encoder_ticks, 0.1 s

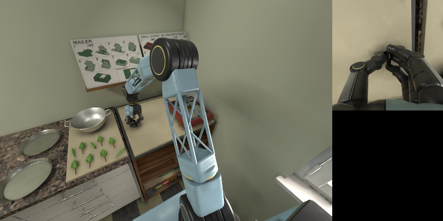R joints 8 32 17 101 -8 48 -64, 728 72 59, 2 5 -100, 25 97 6, 12, tips 0 -14 175, 30 5 176, 0 22 179, -30 5 176. Torso joints 472. Camera 17 165 725, 70 -35 -63, -45 -89 0
2139,2409,2243,3195,1955,2590,1324,12,0,-14,175,30,5,176,0,22,179,-30,5,176,472

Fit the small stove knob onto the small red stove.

2194,2403,2251,3171,1962,2628,1252,0,0,-6,171,30,5,176,0,11,176,-30,5,176,472
